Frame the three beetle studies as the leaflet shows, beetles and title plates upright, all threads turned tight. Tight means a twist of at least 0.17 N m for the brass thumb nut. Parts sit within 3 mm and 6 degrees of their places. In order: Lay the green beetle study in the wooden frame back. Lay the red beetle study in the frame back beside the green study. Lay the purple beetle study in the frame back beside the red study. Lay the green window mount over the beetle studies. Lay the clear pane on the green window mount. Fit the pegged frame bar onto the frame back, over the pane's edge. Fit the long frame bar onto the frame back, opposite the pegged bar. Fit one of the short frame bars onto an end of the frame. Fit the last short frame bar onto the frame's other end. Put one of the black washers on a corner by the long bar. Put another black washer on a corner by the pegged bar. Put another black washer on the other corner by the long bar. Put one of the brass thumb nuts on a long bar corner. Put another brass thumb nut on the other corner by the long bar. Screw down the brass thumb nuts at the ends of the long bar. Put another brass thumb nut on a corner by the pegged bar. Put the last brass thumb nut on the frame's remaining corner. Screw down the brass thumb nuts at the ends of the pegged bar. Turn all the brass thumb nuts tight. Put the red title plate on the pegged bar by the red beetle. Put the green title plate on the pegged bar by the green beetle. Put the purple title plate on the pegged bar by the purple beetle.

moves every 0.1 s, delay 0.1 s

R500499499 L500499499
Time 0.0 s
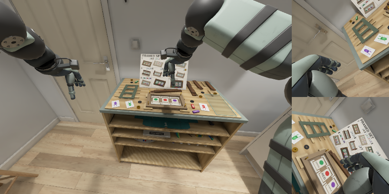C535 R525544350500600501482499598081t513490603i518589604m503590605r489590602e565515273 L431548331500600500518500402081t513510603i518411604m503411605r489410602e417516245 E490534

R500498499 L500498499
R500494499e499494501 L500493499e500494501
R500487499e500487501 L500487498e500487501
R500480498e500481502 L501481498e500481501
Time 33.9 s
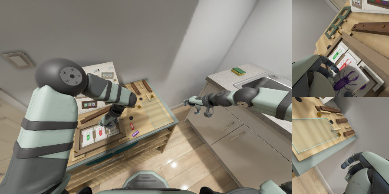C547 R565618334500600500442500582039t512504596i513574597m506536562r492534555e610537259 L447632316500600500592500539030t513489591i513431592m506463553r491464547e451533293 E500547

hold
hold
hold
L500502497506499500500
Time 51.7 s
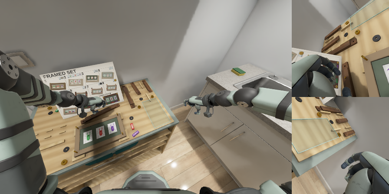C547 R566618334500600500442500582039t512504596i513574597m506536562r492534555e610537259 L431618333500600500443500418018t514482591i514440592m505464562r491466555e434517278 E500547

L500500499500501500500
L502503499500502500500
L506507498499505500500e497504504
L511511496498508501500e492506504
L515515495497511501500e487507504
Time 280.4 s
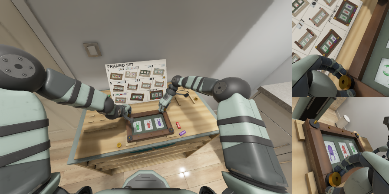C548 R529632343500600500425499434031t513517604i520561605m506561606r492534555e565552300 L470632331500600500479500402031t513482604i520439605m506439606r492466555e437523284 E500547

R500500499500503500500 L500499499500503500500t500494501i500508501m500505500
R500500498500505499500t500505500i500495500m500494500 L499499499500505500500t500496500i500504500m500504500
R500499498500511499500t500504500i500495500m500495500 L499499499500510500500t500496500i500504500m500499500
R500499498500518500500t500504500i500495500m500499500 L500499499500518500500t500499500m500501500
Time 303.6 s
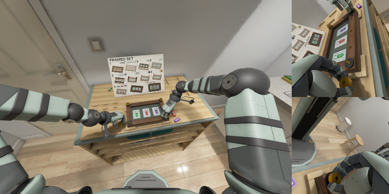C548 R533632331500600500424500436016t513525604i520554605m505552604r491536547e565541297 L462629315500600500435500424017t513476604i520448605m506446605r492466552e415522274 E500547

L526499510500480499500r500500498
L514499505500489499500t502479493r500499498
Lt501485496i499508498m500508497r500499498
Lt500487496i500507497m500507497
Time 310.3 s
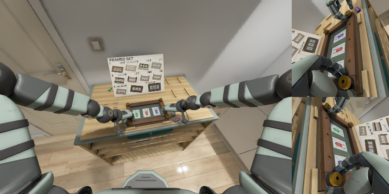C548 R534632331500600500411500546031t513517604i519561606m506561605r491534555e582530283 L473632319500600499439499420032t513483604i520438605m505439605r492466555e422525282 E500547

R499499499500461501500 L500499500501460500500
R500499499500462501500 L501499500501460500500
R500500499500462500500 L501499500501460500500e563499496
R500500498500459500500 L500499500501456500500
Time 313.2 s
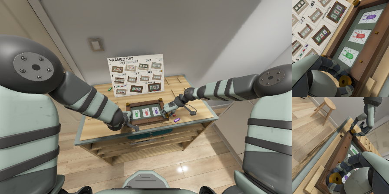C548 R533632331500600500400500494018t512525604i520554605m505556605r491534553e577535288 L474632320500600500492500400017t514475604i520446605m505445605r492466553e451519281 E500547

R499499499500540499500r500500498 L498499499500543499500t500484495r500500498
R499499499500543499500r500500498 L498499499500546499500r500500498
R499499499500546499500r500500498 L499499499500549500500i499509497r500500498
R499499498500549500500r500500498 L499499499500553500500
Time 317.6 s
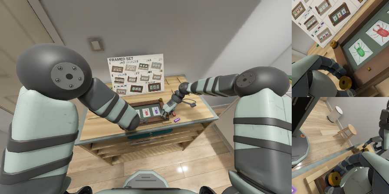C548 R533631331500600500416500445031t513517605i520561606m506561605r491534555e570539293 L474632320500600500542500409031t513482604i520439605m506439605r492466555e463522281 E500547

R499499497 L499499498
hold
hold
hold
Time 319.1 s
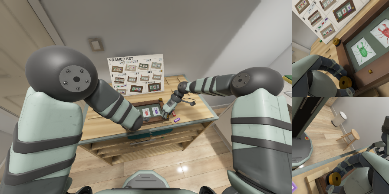C548 R533631331500600500417500444023t513521605i520556606m506557606r491534555e569540294 L474632320500600500544500410023t513478604i520444605m506443605r492466555e466523281 E500547

R500500499500518500500t500504500i500499499 L499499499500517500500t500497499i500501499m500502499
R500500499500527499500t500503499i500496499m500496498 L499500498500528500500t500488497i499505498m500504498r500500498
R499499499500535499500t501510497i499493498m499491497r500500498 L500500498500537500500t501481494i499508497m499507496e466493501
R499499499500539500500t502517494i498489497m499488495 L499500498500541500500t501482494i499509497m499508496r500500497e464492498
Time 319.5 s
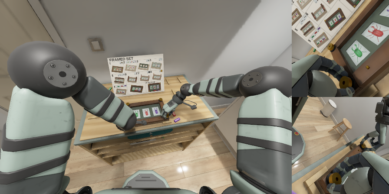C548 R533632331500600500406500467019t512524605i520555606m506557606r491534555e573537292 L474632320500600500520500402019t513477604i520446605m506445605r492466555e458521282 E500547

R500499499501539500500t502518493i498489496m499488495r500500497 L498499498500540500500t500485496i499508498e453497500
R500499499501537499500t502519494 L499499499500539499500t500484495i499509498m500509497r500500498
R499499499500538499500i498489497r500500498 L498499499499540499500r500500498
R499499499500541499500r500500498 L498499499500543499500t499484495r500500498
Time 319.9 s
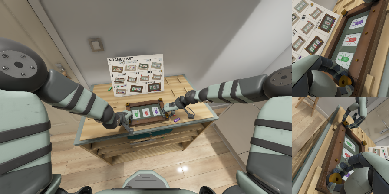C548 R533632331500600500402500522016t513525604i520553605m505555605r491534553e580532285 L473632320500600500464500407017t514475604i520447605m505446604r492466552e439520282 E500547

R500499499500544500500r500500498 L499500499500547500500i498509497r500500498
R500499499500548499500 L499500499500552500500
R501500499500552499500r500500498e474487502 L498499499500555500500r500499498
R500499499500551499500 L498499500500554500500
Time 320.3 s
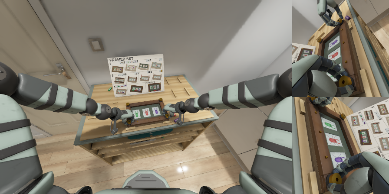C548 R533632330500600499428500569016t513525604i520553606m505555605r491534551e579527282 L474632320501600500420501440017t514475604i520447605m505446605r492466550e421527283 E500547

R501499498500547499500e450490507 L498500500499550500500
R501500498500546499500i499489496r500501498e452499510 L498500500499548500500
R500500498500547499500e457508514 L499500500500549501500t498484495r500499499
R500499499500550499500 L499500500500552501500
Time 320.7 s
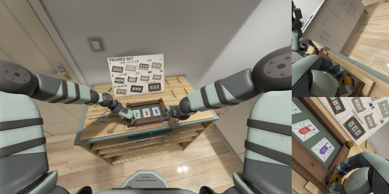C548 R533632330500600499499501600016t513525604i520553606m505555605r491534549e562523284 L473632320501600500402502520016t515474604i520446605m505445605r492465548e425532288 E500547

R500499499500553499500 L499499500500555501500
R500499498500555499500m500489496r500501499e455517509 L499499500500557501500
R500499498500556499500 L500500501500557501500
R500499498500549500500 L500500501499551501500
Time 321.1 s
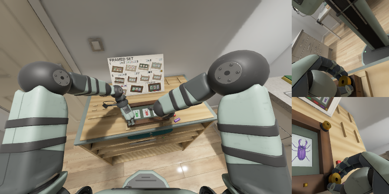C548 R533632331500600500567500574016t513524604i521552605m505554605r491535547e543528288 L473632320501600500444500583016t513474604i520446605m505444605r492464547e442536295 E500547

R499499498500529500500 L500499500499530501500
Rt502517494i497491497m499490496 L500499499500511501500t499486495m500511495
hold
Ri498491497
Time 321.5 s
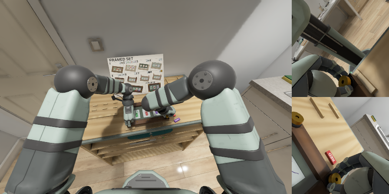C548 R532632330500600500593500537016t513524604i521552605m506555606r491536547e536534291 L473632320501600499488501599016t513474604i520446605m505444605r492464547e455539295 E500547

hold
L500499500
Rt501513496i498492497m500492497 Lt500489496i499507498m500508497
Rt500505499i499497499m500497499 L500500500500498501500t500496499i500502499m500503499
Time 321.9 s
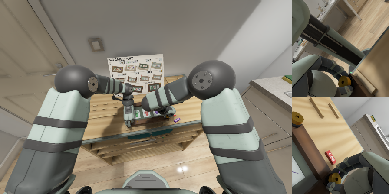C548 R533632330500600500593500537016t514525604i521553606m505555606r491536547e536534291 L473632320501600499488501599017t512474604i519447605m505445605r492464547e455539296 E500547

R500500498500496500500t500499500i499500500m500501500 L500500500500496501500t500501500i500499500m500499500
R499500498500490500500i500501500 L500499500501491501500
R499500498500482500500t500499500m500501500 L500500499501482501500t500501500
R500500499500468501500i500501500m500501500 L500500499500468501500t500501500i499500500m500500499
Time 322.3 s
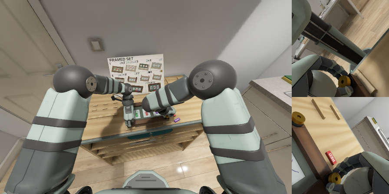C548 R533632330500600500591500542020t514523605i520555606m505556606r491536547e536533290 L473632320501600499482501598020t512476604i520445605m505442605r492464547e454539296 E500547

R500500499500457501500t499497500i500502500m500503500 L500500499500456501500t500504500i500497500m500498500
R500499499500452500500t499493499i500507499m500506499r500499502 L500499499500450501500t500506501i500494500m500496500r500501502
R501499499500451500500t498493500i499507499r500498505e544490495 L501499498500449501500i500494500m500496500r500501504
R502499499500452501500t499497500m500503499r500498507 L501499498500450500500m500498500r500501504
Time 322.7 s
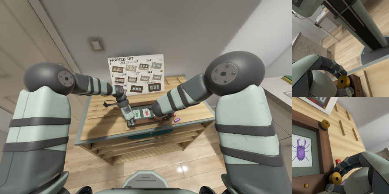C548 R533632330500600500555500584025t514521604i520558606m505559606r491536547e545527288 L473633320500600500432501573026t512479604i520442605m505440605r492464548e439536294 E500547

R502500498500453501500i500501500e558498493 L502499498501452500500t501502500i500499500m500501500r500501505
R501500498500453501500m500499500r500500504e544495489 L501499498501452501500m500501500r500501504
R501499499500453500500e537498489 L500499498500452501500m500501500r500501504
R500498500500452500500i500499500r500500502 L500499499500451500500
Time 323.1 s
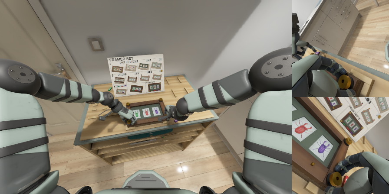C548 R533632330500600499498501600033t513517604i520563605m505562605r491534553e565524284 L473632320500600500402500519032t512482605i520438605m505438605r492466552e424531287 E500547

R500499500500451501500 L501500500501450500500
R501500500500450501500 L501500500501449501500
R501500500501451501500 L501499500501449501500
R501499500501454501500 L501499500501453500500e531488501
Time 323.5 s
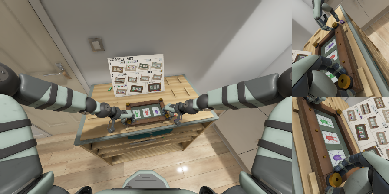C548 R533632330500600499435501576031t513517604i520561605m505561605r491534555e581528282 L473633320500600499414500450032t513483605i520438605m505439605r492466555e423526283 E500547

R500499499500459500500 L501499500501458500500
R500500499500461500500 L500499500501460500500
R499500499500462500500 L500499500501460500500e566492497
R500499499500463500500 L501499500501460500500e553502500
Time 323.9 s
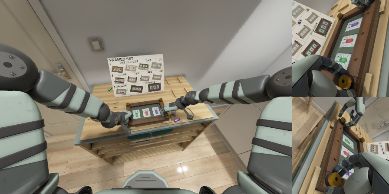C548 R533632331500600500401500515031t513517604i520561605m505561605r491534556e581533286 L473633320500600500469500405032t513483605i520438605m505439605r492466556e441520282 E500547

R499499499500460500500 L501499500500457500500e547507501
R499499499500455500500 L499500500500453500500
R499499499500465500500 L498499500501462500500e531510501
R499499499499483500500 L499499499502481500500
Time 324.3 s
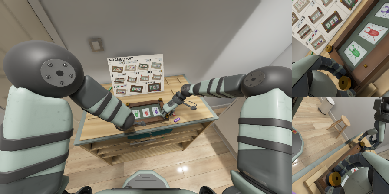C548 R533632331500600501410501457031t513517604i520561605m505561605r491534556e572538293 L474633320500600499530500404032t513483605i520438605m505439605r492466556e462522281 E500547

L499499499
R498499498500500500500
L499499499500500500500
hold
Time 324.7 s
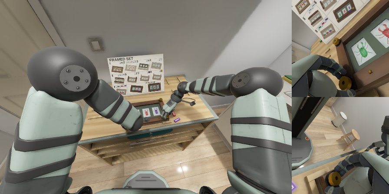C548 R533632331500600500418500443031t513517604i520561605m505561605r491534556e569540294 L474632320500600501545501411032t513483605i520438605m505439605r492466556e465523281 E500547

Rt500502500i500498500m500498500 Lt500498500i500502500m500502500
R500500498500501500500t500505500i500495500m500496500 Lt500495500i500505500m500505500
R500499498500502500500i500492500m500496500 L499500499500502500500i500505500m500505500
R500499498500503500500t500504500i500495500m500496500 L499500499500503500500t500495500i500505500m500505500
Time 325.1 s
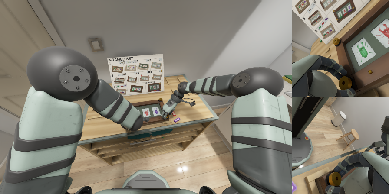C548 R533632331500600500417500444026t513520604i520559605m505559605r491534556e569540294 L474632320500600501545501411026t513480605i520441605m505442605r492466556e465523281 E500547

R499499499500505500500t499504500i500495500m500496500 L499500499500505500500t500495500i500505500m500505500
R499499499500511500500t499504500i500501500m500496500 L499499499500511499500t500499500i500501500m500501500
R499499499500518499500t500502500i500501500m500501500 L499499499500519499500t500492498i500503499m500503499r500500499
R499500499501528499500t501506498i499496499m500497499r500500499 L499500498500529500500t501484495i499506498m500506497r500500497
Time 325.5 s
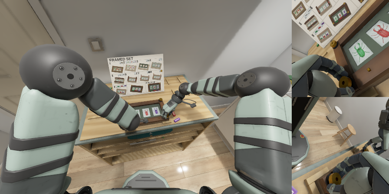C548 R533632331500600500411500455020t512523605i520555606m506556606r491534556e571539294 L474632320500600501534501406021t513478605i520445605m505445606r492466555e463523282 E500547

R499500499501536500500t502513496i499492498m499493497r500500497 L498500498500537500500t501481493i499508497m499508496e465493500
R499499498500539500500m499492497 L498500498499541500500e462492497
R499499499500538500500t502513496i499492498m499492497 L498499499500540500500t499482494i499509498m499510497r500500498
R499499499500537499500t502514496i499492498m500491497r500500498 L498499499500539499500i499509497r500500498e438508503
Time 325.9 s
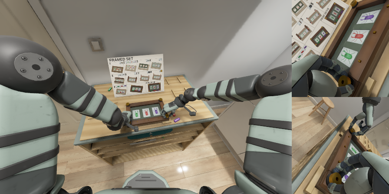C548 R533632331500600500400500497017t512525604i520554605m505556605r491534553e578535288 L474633320500600500489500401016t515474604i520447605m505445605r492466553e450520282 E500547

R499499499500538499500t503515495i498491497m500490496r500500498 L498499499500540499500m500510496r500500498
R499499499500541500500r500500498 L498499499500544499500
R499499499500545500500t503516495m500491497r500500498 L498500499500547500500t498483494r500500498
R500499499500549499500i499492498r500500498 L498500500500552500500
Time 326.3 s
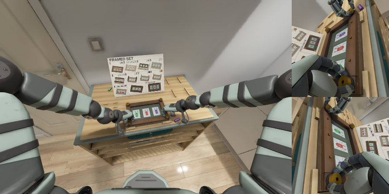C548 R533632330500600500419500558017t513525604i520553605m505555605r491534551e582530283 L474632320501600500430500429016t515475604i520447605m504446605r492466551e426524282 E500547

R500499499500552499500t502517494i499491497r500501498e474488503 L498499500499555499500
R500500499500550499500t502518494m500490496r500501498e475496508 L498499500499553499500t497482494i498508498r500499498
R500500499501546499500i498490497r500501498e469501513 L498499500500549500500
R500499499501545499500e456501514 L498499500500547500500
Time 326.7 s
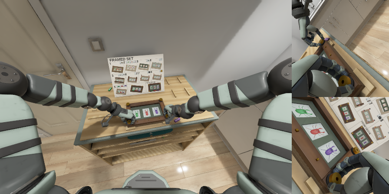C548 R533632330500600499477501597017t513525604i520554605m505555605r491535549e574526283 L473632320501600500400501496016t515474604i520447605m504445605r492466548e421530286 E500547

R500499499500545499500r500501499 L499500501499547500500t497484494i499510497r500499499
R500499499500547500500 L499500501499549500500
R500499499500550500500e449509508 L499499501500552500500
R500499499500554500500 L500499501500555500500
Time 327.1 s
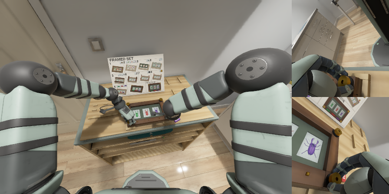C548 R533632330500600500541500591017t513525604i520554605m506555605r491536547e554526288 L473632320501600499421501561016t514474604i520446605m504445605r492465547e432534292 E500547

R500499499500555499500 L500500501500557500500
R500499499500550499500 L501499501500553501500
R500499498500531500500 L501499500500533501500
R500499498500512500500
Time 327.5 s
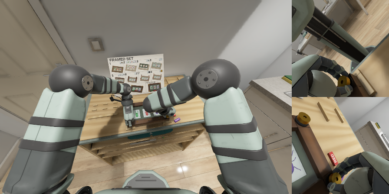C548 R533632330500600500591500541017t513525604i520554605m506555605r491536547e538533291 L473633320500600499484501599016t512474604i520447605m504444605r492465547e452538296 E500547

hold
hold
R500499498500498500500t502512496i499493498m499493497 Lt499489497i499506498m500509497r500499500
R501499498500496501500t500504499i500498499m500498499 L500500500500497501500t500497499i500502499m500503499r500499500
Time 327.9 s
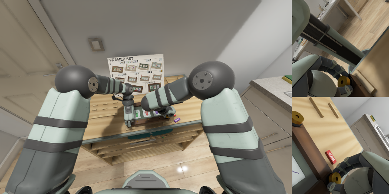C548 R533632330500600500593500536017t513525604i520554605m506555605r491536547e536534291 L473633320500600499488501599016t512474604i520447605m504444605r492465547e455539296 E500547

R500499498500490501500t500499500i500501500m500501500 L500500500500491501500t500501500i500499500m500499500r500501500
R500499499500481500500 L500499499501482500500r500501500
R500499499500466500500t499499500i499500500m500501500 L500500499501466500500t500501500i500499500
R501499499500453500500t499499500i500501500m500501500e529485494 L500500499500451501500i500499500m500500499
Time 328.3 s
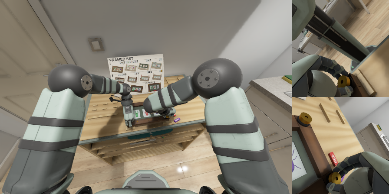C548 R532632330500600500584500554020t514524604i520556606m506557605r491536547e538532291 L473633320500600500469500595019t512475604i521445605m504442606r492465547e451538296 E500547

R501500498500447501500t499497500i500503500m500504500 L500499498500444501500t500503500i500497500m500498500
R501500499500446501500t499494500i500506500m500505500r500499503 L501499498500443500500t501506500i499493500m500496499r500501503
R501500499500448501500t499495500m500505500r500499504e551491491 L502499499501446500500i499493500m500496500r500501505e457490483
R501499499500451501500i500503500m500502500r500499504e542490487 L502499499501449500500t501505501i499496500m501498500
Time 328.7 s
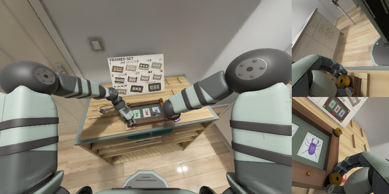C548 R533632330500600499533501595026t513521604i520559606m506560605r491535548e554526288 L473633320500600499415501553024t512478604i521442605m504440605r492465548e432534292 E500547

R501499499500452501500r500499505e531491486 L501499498500451501500i500499500m501501500r500501505
R500498499501452501500i500499500m500499500r500499504e525497491 L500499498500451500500i500501500r500500504
R500499500501450501500 L500499499501449500500
R501499501500447501500r500500502 L501499500501446501500
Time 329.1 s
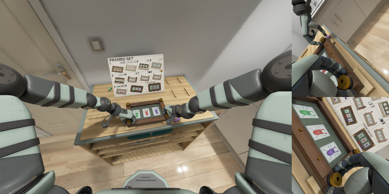C548 R533632330500600500456500590031t513518604i520561606m506562605r492534554e568523283 L473633320501600499404501474032t513483605i520438605m505438605r492466554e420530285 E500547

R502500500500448500500 L502500500501447501500
R502499499501452500500 L502500500501451500500e527489501
R500499499500456501500 L500500500501454500500e528495505
R499499499500459501500 L499499500500457500500e537497508
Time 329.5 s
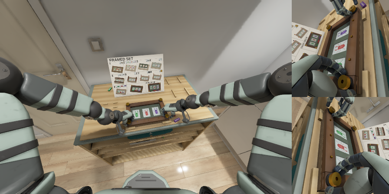C548 R533632330500600500408500539031t513518604i520561606m506561605r492534555e577528284 L473633320500600500446500416032t513483605i520439605m505439605r492466555e425525283 E500547

R499499499500460500500 L500499500500459500500
R500500499500461500500 L501499501501460500500
R501500499500460500500 L501499500501457501500e565501499
R500499499500457500500 L501499500501454501500
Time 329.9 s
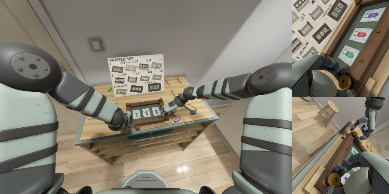C548 R533632331500600500402500482031t513518604i520561606m506561605r492534555e574534290 L474633320500600500502500400032t513483605i520439605m505439605r492466555e447522284 E500547

R499499499500465500500 L499499500501462500500
R498499499500482500500 L498499500501480500500
hold
hold
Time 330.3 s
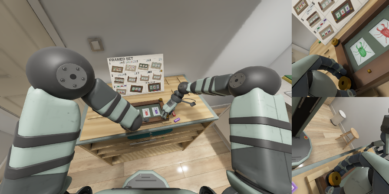C548 R533632331500600501416500445031t513518604i520561606m506561605r492534555e567539294 L473633320500600500543501410032t513483605i520439605m505439605r492466555e463524283 E500547

hold
hold
R500500499t500502500i500497500m500498500 Lt500497500i500502500m500501500
R500500499500502500500t500505500i500494500m500495500 L500500499500501499500t500494500i500505500m500505500
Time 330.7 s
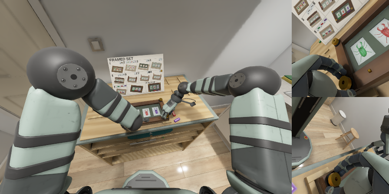C548 R533632331500600500416500445031t513518604i520561606m506561605r492534555e567539295 L474633320499600501543501410032t513483605i520439605m505439605r492466555e463524283 E500547

R500499498500503500500i500494500m500495500 L499500499500503499500
R499499498500505500500t500504500i500494500m500495500 L499499499500505500500t500494500i500505500m500505500
R499499499500511500500t500504500i500495500m500495500 L499499498500510500500t500499500i500505500m500505500
R499499499500517500500t500504500i500498500m500495500 L499499499500517500500i500505500m500505500
